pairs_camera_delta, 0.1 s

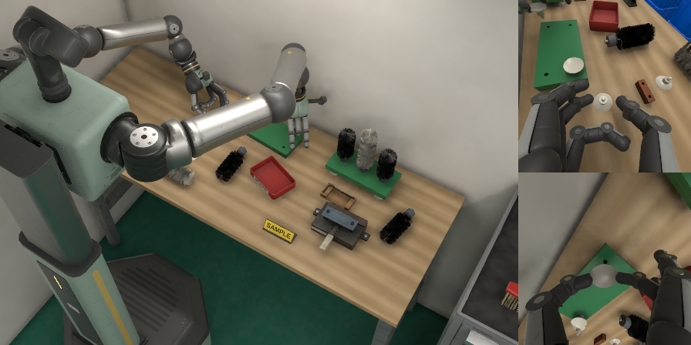R 116 -149 2113, 2 59 81, 15 80 -58, 30, tips 0 -26 130, 23 78 145, 0 22 131, -23 79 145. L -149 -203 2172, 46 87 16, -81 49 -32, 33, tips 0 26 145, 23 -31 146, 0 -24 146, -23 22 97. Base. Camera 1696, -3 -58 -81

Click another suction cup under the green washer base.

R: position x=+0 y=+2 z=+3 grip=-15 thumb thumb_x=+0 thumb_y=+14 thumb_z=-7 index index_x=+0 index_y=+0 index_z=+0 middle middle_x=+0 middle_y=-20 middle_z=-11 ring ring_x=+0 ring_y=+0 ring_z=+0 | L: position x=+1 y=+3 z=+2 grip=+1 thumb thumb_x=+0 thumb_y=+0 thumb_z=+0 index index_x=+0 index_y=+0 index_z=+0 middle middle_x=+0 middle_y=+0 middle_z=+0 ring ring_x=+0 ring_y=+0 ring_z=+0 | base forward=+0 left=+0 turn_left=+0.0
